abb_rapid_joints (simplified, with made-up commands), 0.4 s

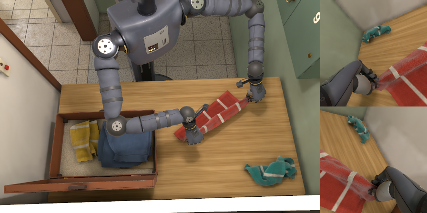R joints 68 25 -88 98 43 -77 75, 532 -42 140, -17 0 -98, 98 3 -17, 0, tips 16 37 125, 22 52 126, 4 50 126, -13 47 122, -27 49 109. L joints 53 65 -71 104 52 -60 47, 519 333 140, -17 0 -98, -98 -4 17, 0, tips 14 -37 125, 22 -51 126, 4 -51 126, -13 -47 121, -28 -49 109. Torso joints 798. Base. Camera 715 -332 1402, -31 17 -94, 53 85 -2
T_ROB_R: MoveAbsJ [68.0,25.3,-88.3,97.6,43.2,-77.0,75.2], v10, fine, tool0;
T_ROB_R: g_MoveTo 0.0;
T_ROB_R: Set_thumb [15.6,36.5,124.9];
T_ROB_R: Set_index [21.6,51.6,125.9];
T_ROB_R: Set_middle [4.1,50.1,126.5];
T_ROB_R: Set_ring [-12.7,46.9,122.0];
T_ROB_R: Set_little [-27.3,48.7,109.0];
T_ROB_L: MoveAbsJ [53.4,65.3,-70.8,104.3,52.2,-60.1,47.1], v10, fine, tool0;
T_ROB_L: g_MoveTo 0.0;
T_ROB_L: Set_thumb [13.8,-36.9,125.0];
T_ROB_L: Set_index [22.2,-50.9,125.9];
T_ROB_L: Set_middle [4.3,-51.3,126.4];
T_ROB_L: Set_ring [-12.7,-46.8,121.5];
T_ROB_L: Set_little [-28.0,-48.7,109.1];
Set_torso [798.2];
Set_base [0.0,0.0,0.0];

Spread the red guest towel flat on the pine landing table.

T_ROB_R: MoveAbsJ [66.8,21.7,-89.4,85.8,42.8,-69.8,70.8], v150, fine, tool0;
T_ROB_R: Set_thumb [21.7,82.5,96.9];
T_ROB_R: Set_index [18.3,26.0,111.9];
T_ROB_R: Set_middle [5.2,35.1,117.8];
T_ROB_R: Set_ring [-12.6,47.2,122.0];
T_ROB_R: Set_little [-27.0,49.0,108.7];
T_ROB_L: MoveAbsJ [53.1,58.3,-71.4,92.7,51.8,-56.6,42.9], v150, fine, tool0;
T_ROB_L: Set_thumb [21.9,-83.9,96.5];
T_ROB_L: Set_index [17.4,-23.8,110.8];
T_ROB_L: Set_middle [4.9,-36.5,118.0];
T_ROB_L: Set_ring [-12.7,-46.7,121.5];
Set_torso [799.6];
